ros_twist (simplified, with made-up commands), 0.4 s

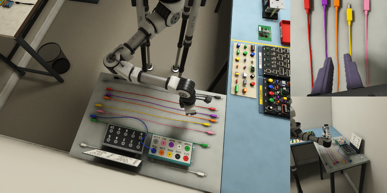R 665 140 87, 11 29 -95, 99 4 13, 19. Base. Camera 967 -36 952, -39 -7 -92, -6 100 -5

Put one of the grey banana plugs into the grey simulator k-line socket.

twist: {linear: {x: -0.150, y: 0.119, z: -0.033}, angular: {x: 0.89, y: 0.13, z: -0.25}}
gripper: {position: 0.019}
cmd_vel: {linear: {x: 0.000, y: 0.000}, angular: {z: 0.000}}
